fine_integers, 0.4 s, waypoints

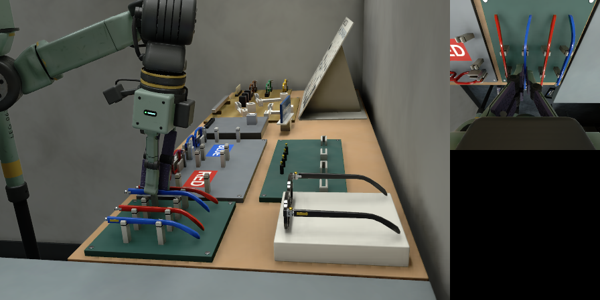R 642 -214 870, -21 0 -98, 1 -100 0, 3. Camera 903 -825 1119, -22 93 -30, 98 21 -7
64165,-21399,86980,31232,112,-3309,321

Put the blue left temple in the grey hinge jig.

64290,-19722,90485,31241,118,-3298,2
